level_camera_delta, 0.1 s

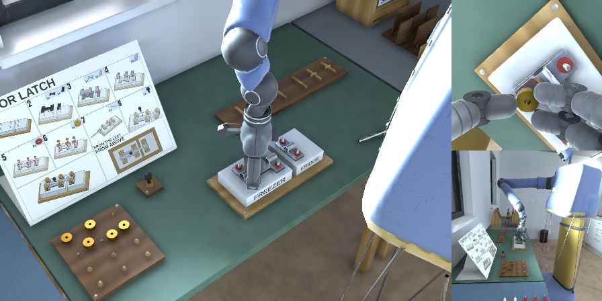R 74 1036 955, 0 100 0, 9 1 100, 14, tips 0 -21 158, 15 16 160, -15 16 160. Base. Camera 1111, 1 71 71, 100 -1 0

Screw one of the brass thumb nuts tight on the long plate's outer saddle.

R501500500500500500498t500500500i500495500m500501500 B500500500
